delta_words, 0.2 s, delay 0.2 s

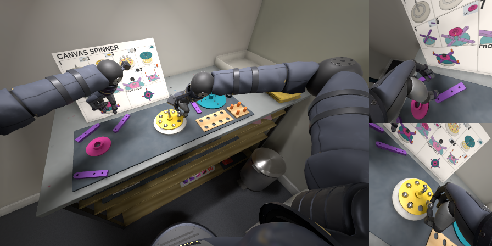R -19 424 446, 0 100 0, -59 -1 81, 6, tips 17 32 107, 18 61 108, 6 44 67, -10 42 59, -22 41 53. L -325 404 449, 0 100 0, 96 0 -29, 32, tips 15 -23 125, 24 -70 126, 6 -70 125, -10 -40 66, -21 -39 59. Base. Camera 1357, 0 74 68, 100 0 0

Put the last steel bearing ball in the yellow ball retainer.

R left 1 down 7 close 3t500501499i501496498m500500500r500500500l500500500 L away 1 open 1t500501500m500499500r500500500l500500500
